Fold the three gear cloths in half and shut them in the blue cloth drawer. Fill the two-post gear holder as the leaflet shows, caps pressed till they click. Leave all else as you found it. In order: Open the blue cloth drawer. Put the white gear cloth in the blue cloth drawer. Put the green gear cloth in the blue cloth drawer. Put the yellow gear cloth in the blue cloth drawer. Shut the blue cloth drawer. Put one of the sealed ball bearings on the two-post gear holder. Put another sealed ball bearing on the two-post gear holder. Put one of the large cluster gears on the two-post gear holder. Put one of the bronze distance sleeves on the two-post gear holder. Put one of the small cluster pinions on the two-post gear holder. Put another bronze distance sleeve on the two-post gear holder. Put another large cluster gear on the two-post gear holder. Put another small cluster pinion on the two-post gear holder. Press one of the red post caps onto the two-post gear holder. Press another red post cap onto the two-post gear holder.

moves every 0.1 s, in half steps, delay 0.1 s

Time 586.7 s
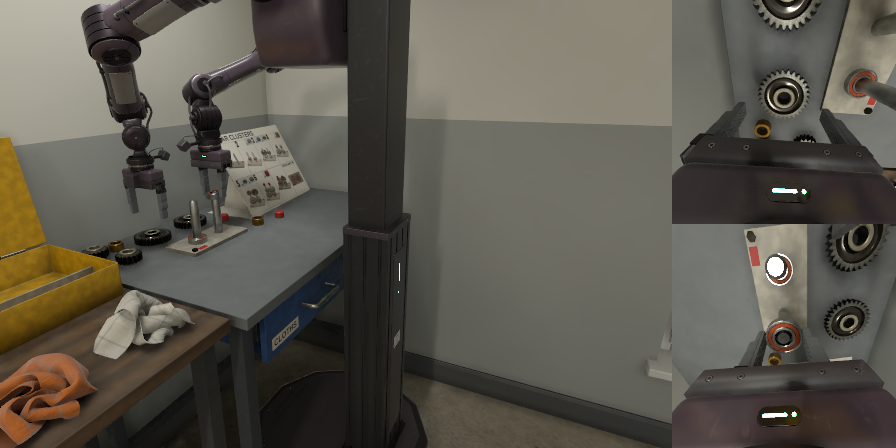C519 R414575545500600500411500546051e457477598 L370586533500600500589500454108e394475475

R502502499
R502500499
hold
hold
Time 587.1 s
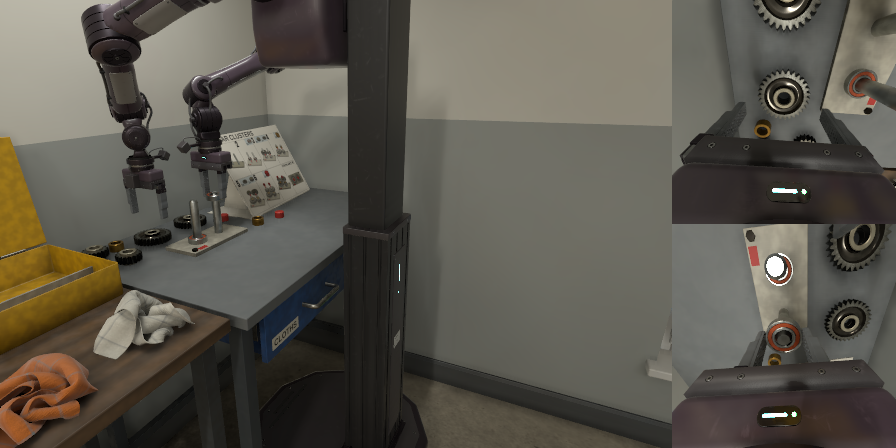C519 R414576545500600500411500546051e457478598 L370586533500600500589500454108e394475475

R502506499
R502518499
R502528499
R502532499
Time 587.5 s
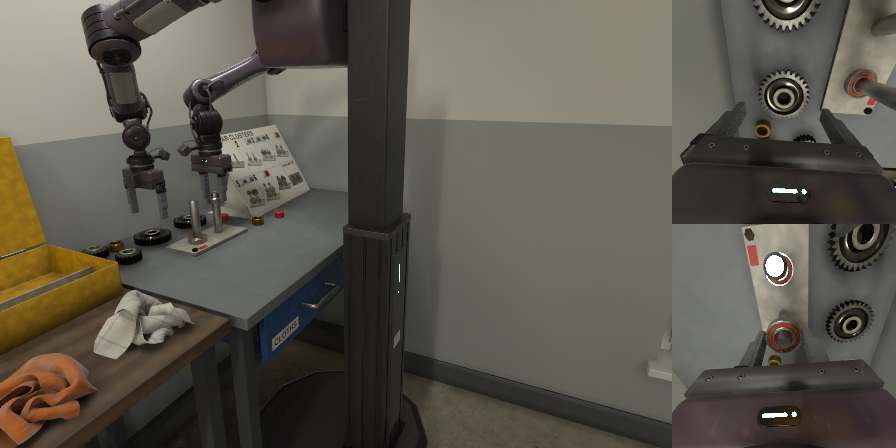C519 R414579545500600500411500546051e457479597 L370586533500600500589500454108e394475475

R502534499
R502536499
R502536499
R502534499
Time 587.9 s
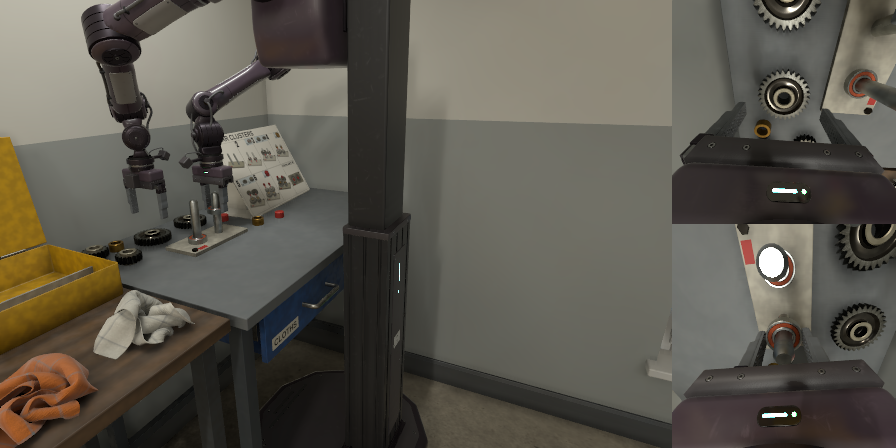C519 R414587545500600500411500546051e457482594 L370586533500600500589500454108e394475475

R502526499
R502518499
R502508499
hold
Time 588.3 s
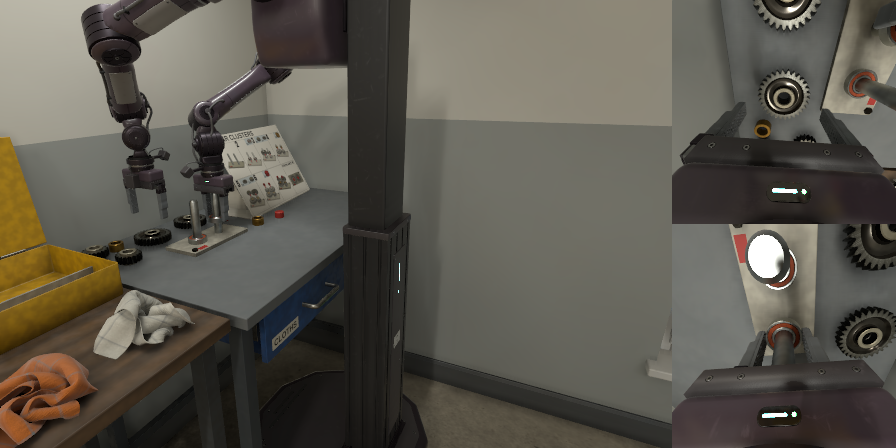C519 R414593545500600500411500546051e458485592 L370586533500600500589500454108e394475475

hold
R502498499500500500515
hold
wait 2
R503498501
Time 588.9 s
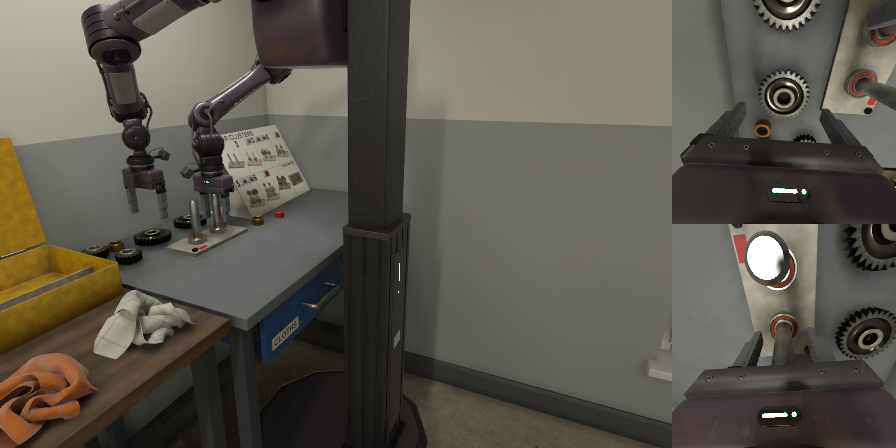C519 R414593544500600500411500546066e458485591 L370586533500600500589500454108e394475475

hold
hold
hold
R508496509
R513494520e503490518
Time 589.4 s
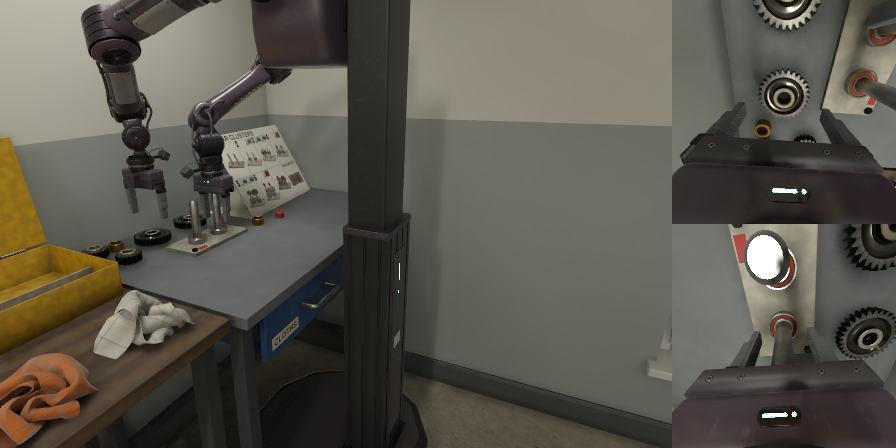C519 R414593545500600500411500546066e458485591 L370586533500600500589500454108e394475475

R521490532e509486531
R527488543
R533488547
R540486548500500500497
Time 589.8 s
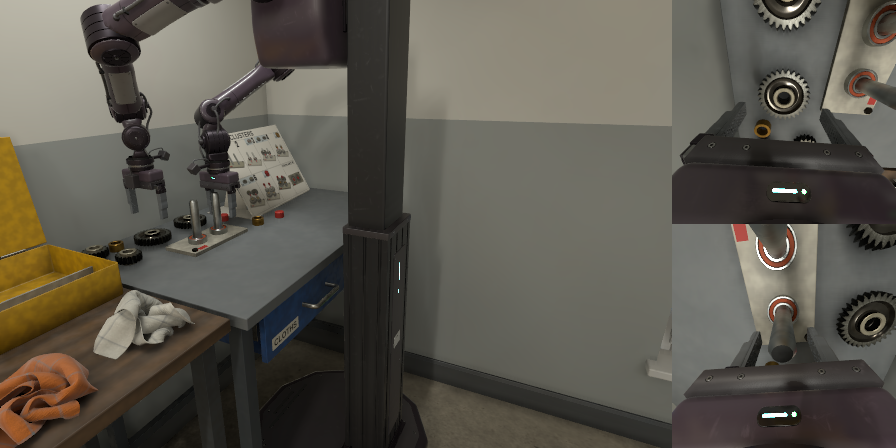C519 R418591551500600500411500546066e461483598 L370586533500600500589500454108e394475475

R547486547
R550488544
R551488541
R551488541500500500496
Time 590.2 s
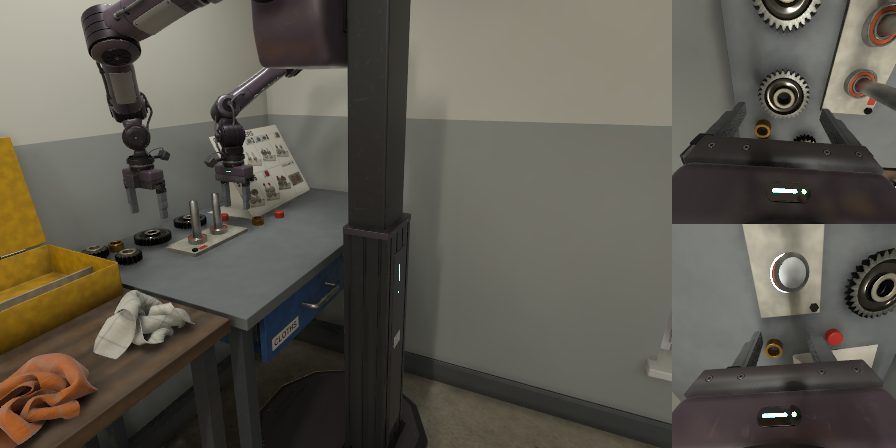C519 R427589562500600500411500546063e469480610 L370586533500600500589500454108e394475475

R544490536e531480532
R534492529
R524494520
R518496512
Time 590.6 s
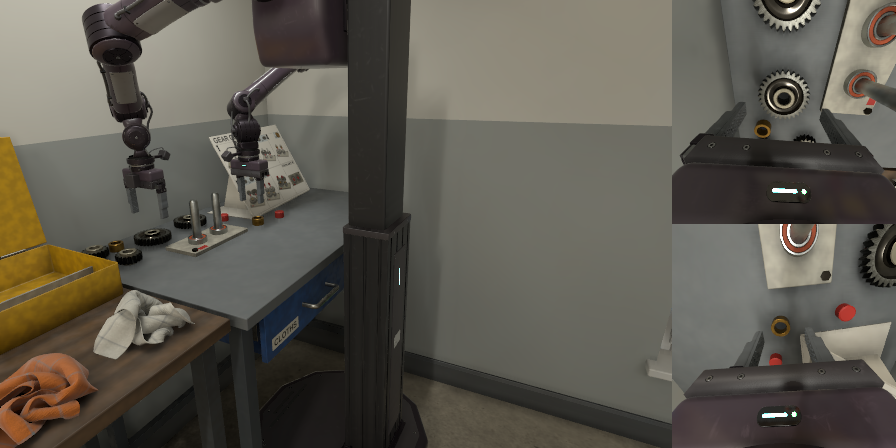C519 R436586570500600500411500546059e477476617 L370586533500600500589500454108e394475475

R511496504
R504498500
hold
hold
hold
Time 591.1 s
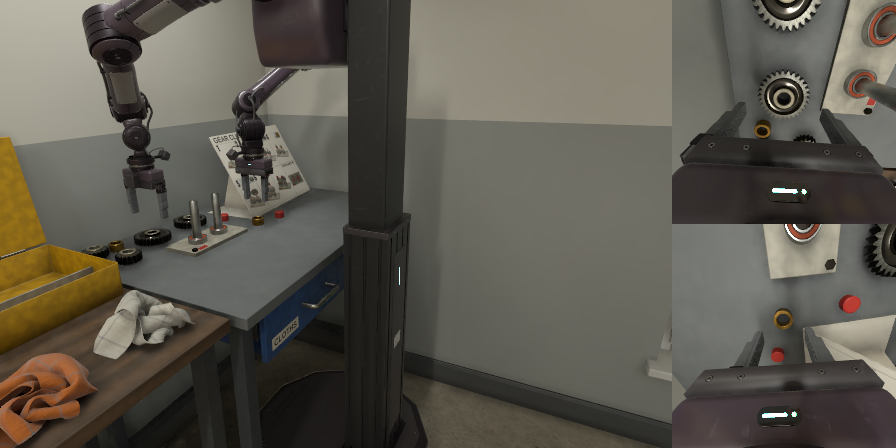C519 R438586571500600500411500546059e479475619 L370586533500600500589500454108e394475475

R502500499
R502508499e495510498 L503508497e501508508
R502524499e495526498 L503524497e501524508
R501540497e497540497 L502540499e504540509
R501548497e496548495 L500548500e507548510
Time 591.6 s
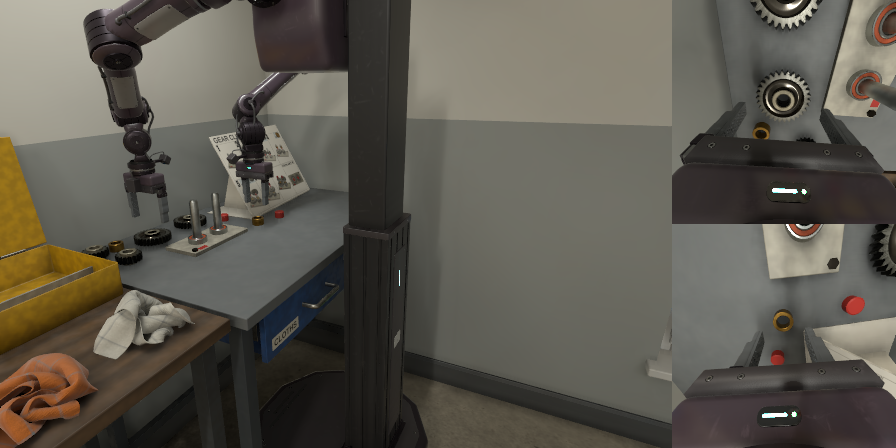C519 R439590572500600500411500546059e479478619 L370590533500600500589500454108e394477476

R502550499e496548495 L501550497e507550510
R502542499e497544497 L503542497e503544507
R501536497e497542499 L504536498e502540506
R502528499e498536501 L502526499e498536501
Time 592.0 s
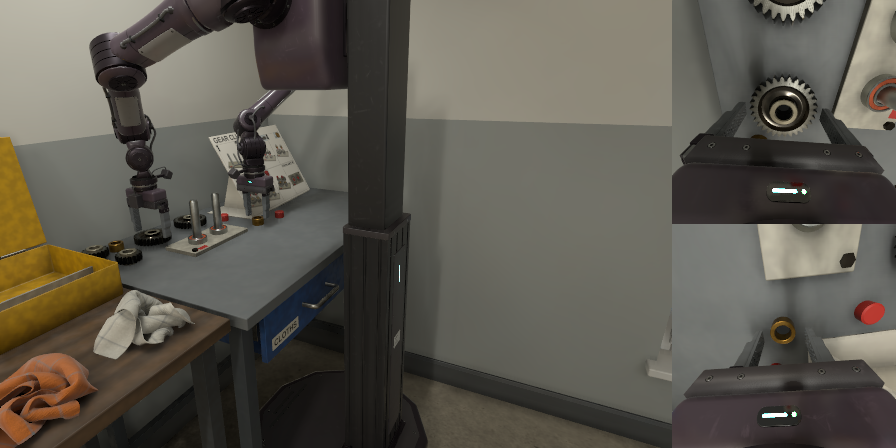C519 R438601571500600500411500546059e479488619 L370601533500600500589500454108e394487476

R502514499e499522503 L501512497e498522501
hold
hold
hold
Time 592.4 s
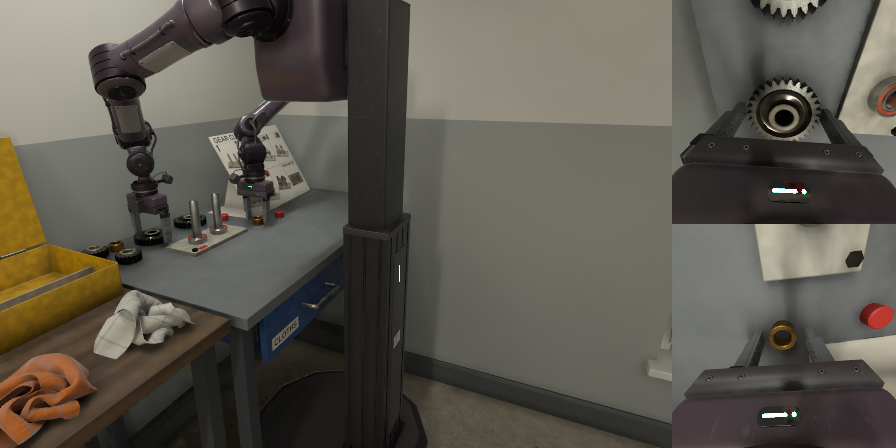C519 R438603571500600500411500546059e479493619 L370603533500600500589500454108e393492475

hold
R502500499 L502504499
R504500498 L502506499
R504500498500502500500 L502504499
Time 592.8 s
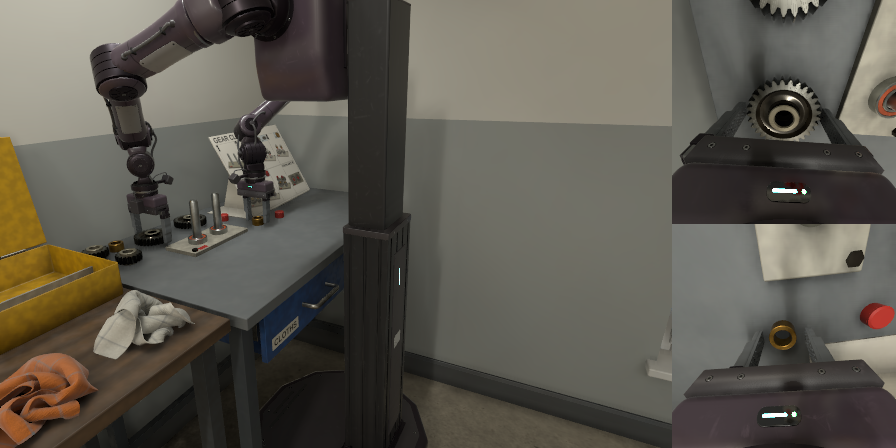C519 R438604571500600500411500546059e479493619 L370604533500600500589500454108e394492476

hold
hold
R502500499502500499460 L501498497500500500460
R502500499502500499460 L501498497500500500460
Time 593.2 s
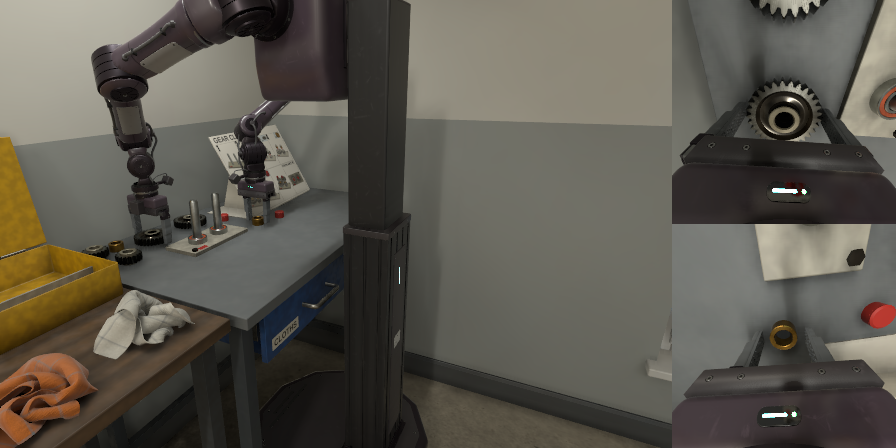C519 R439604571500600500411500547059e479493619 L370604533500600500589500454108e394493476

R501500497500500500460 L502498499500500500460
R502498499500500500460
R502498499500500500460
R500498500500500500490 L501498497500500500490
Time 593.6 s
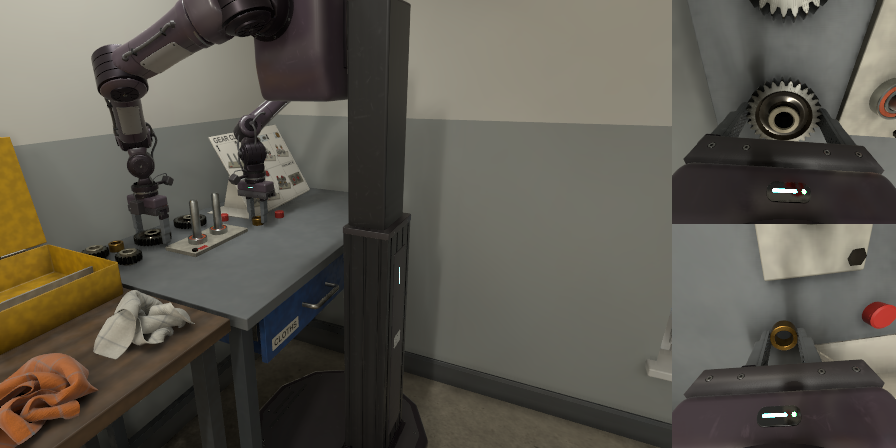C519 R439604571500600500411500547037e479493619 L370604533500600500589500454097e394493476

R499498498500500500490 L501498497500500500490
R501498497501500502490 L501498497500500500490
hold
R502498499500500500500
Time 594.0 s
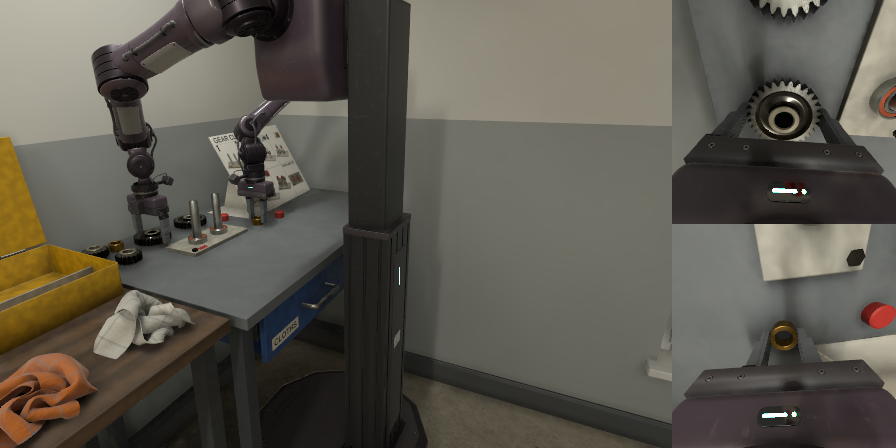C519 R439604571500600501411500547037e479493619 L370604533500600500589500454097e394493476

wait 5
R501498497
hold
hold
hold
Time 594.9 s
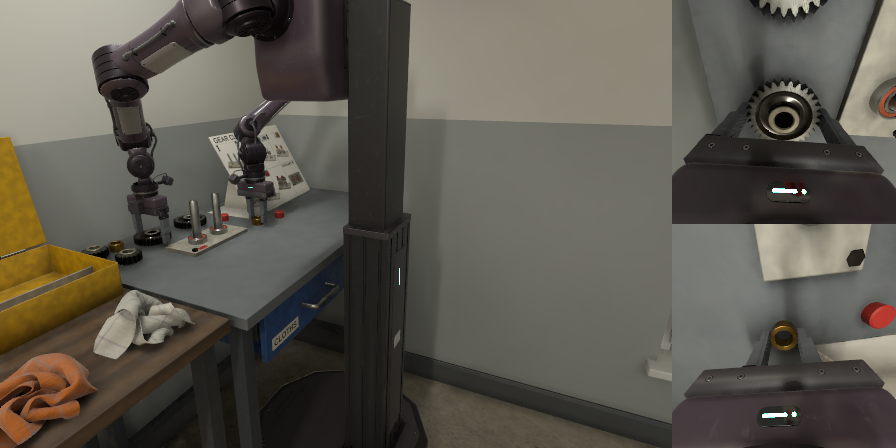C519 R439604571500600500411500547037e479493619 L370604533500600500589500454097e394493476

L502486499
L502470499
L502450499
L504434498
L506424498
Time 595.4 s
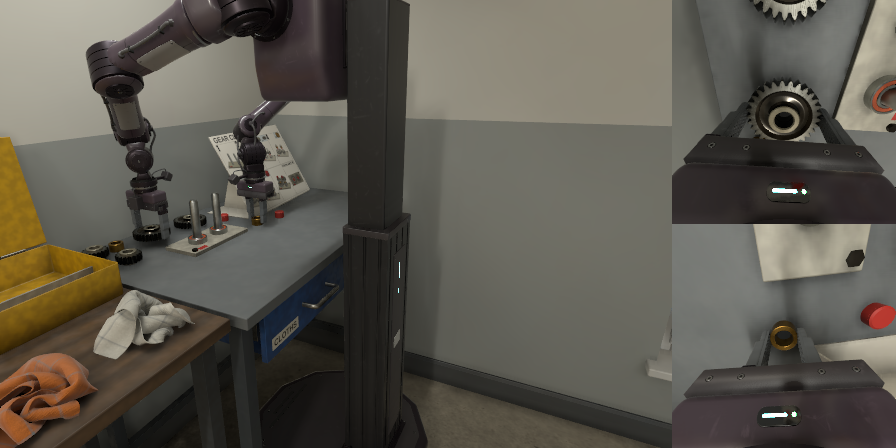C519 R438604571500600500411500547037e479493619 L370600533500600500589500454097e392490474

L506420498
L507422497498498501500
L513426499
L524432496
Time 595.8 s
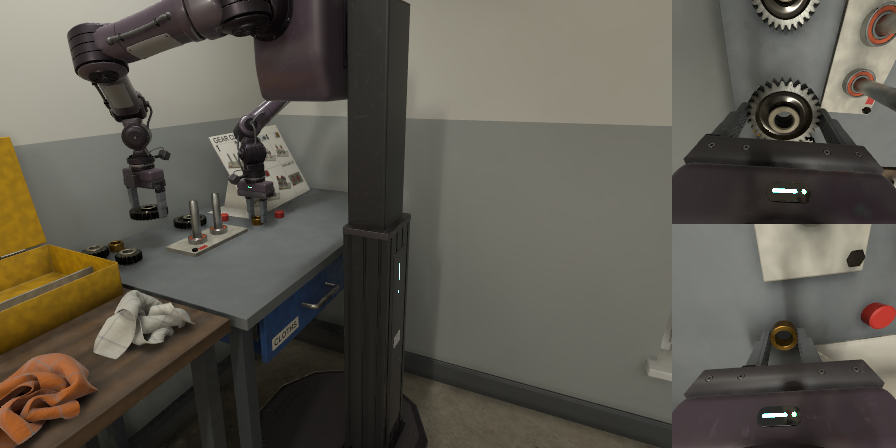C519 R439604571500600500411500547037e479493619 L370584533500600500589500455097e389482468

L536436493
L548446490e493470479
L556456489e493464488
L563472486e495474489
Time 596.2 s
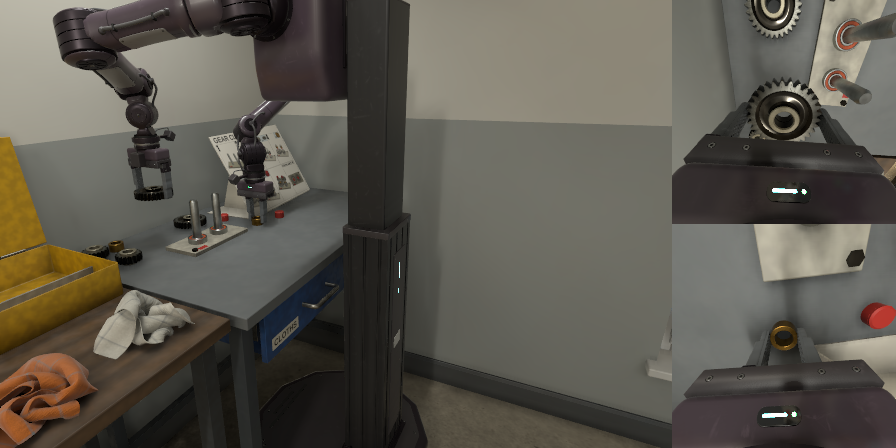C519 R439604571500600500411500547037e479493619 L377571532500600500589500455097e387476463

L567484484e497482493
L571494482e498484494
L572500484e499494498
L563502486e501504502
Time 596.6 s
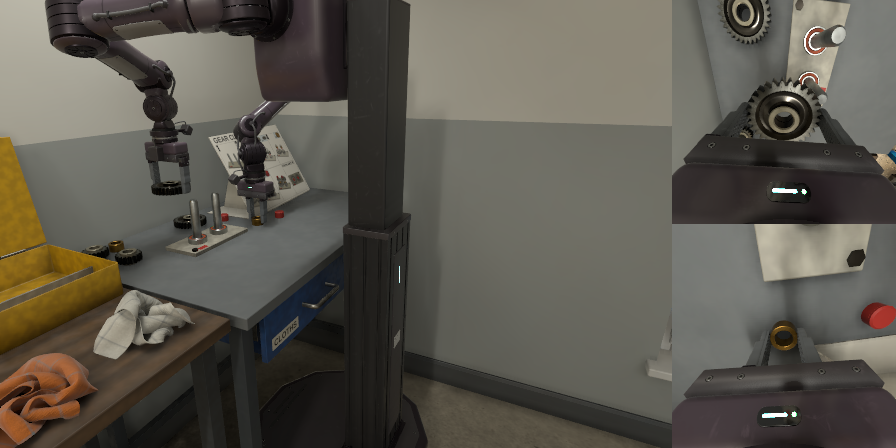C519 R439604571500600500411500547037e479493619 L392567529500600500589500455097e386472461

L554500488e501506502
L539498490e501506502
L525498493e500504500
L514496496e501504502
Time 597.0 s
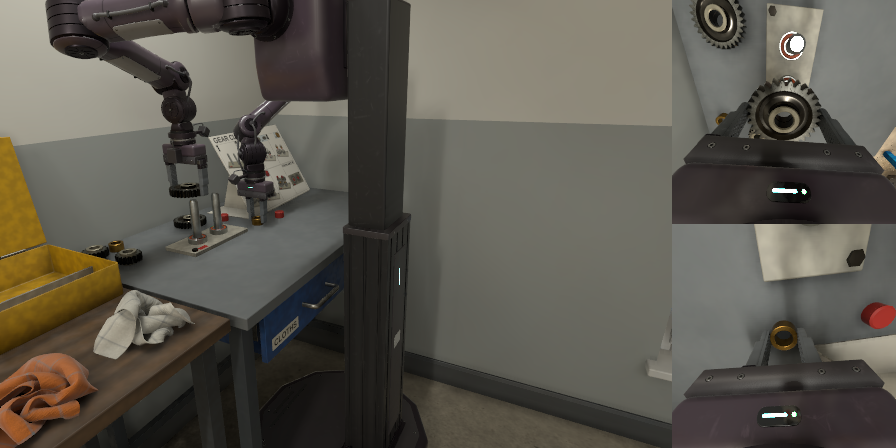C519 R439604571500600500411500547037e479493619 L403568526500600499589500455097e386473460

Le501502502
hold
L502496499
hold
